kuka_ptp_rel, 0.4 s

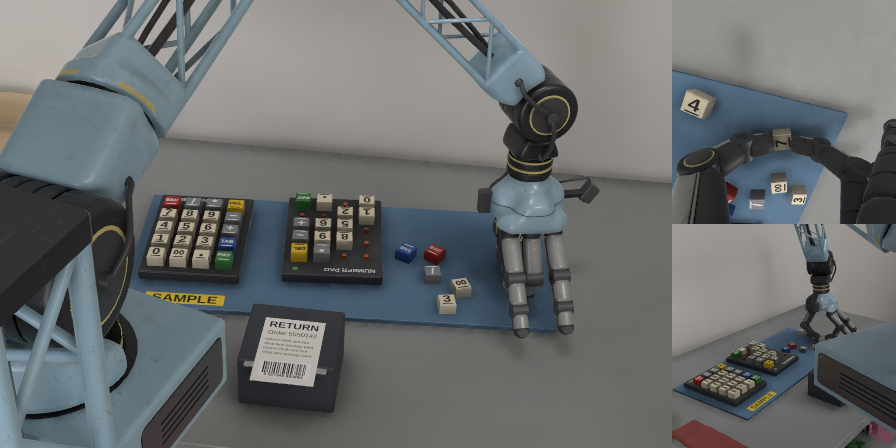R joints -4 64 -38 91 45 45 95, 718 -273 21, -7 -4 -100, -84 -54 8, 17, tips 0 -24 159, 30 124 157, 0 17 161, -30 125 157. Torso joints 581. Camera -520 -524 998, 75 32 -58, 41 -91 3

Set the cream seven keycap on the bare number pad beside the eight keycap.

PTP_REL {A1 -0.31, A2 -0.86, A3 -0.01, A4 0.48, A5 -0.69, A6 0.01, A7 -1.22}
GRIP(1.0)
SET_thumb({thumb_x 0.0, thumb_y 2.8, thumb_z -1.9})
SET_index({index_x 0.0, index_y -6.6, index_z 5.9})
SET_middle({middle_x 0.0, middle_y -3.5, middle_z -2.2})
SET_ring({ring_x 0.0, ring_y -6.8, ring_z 5.5})
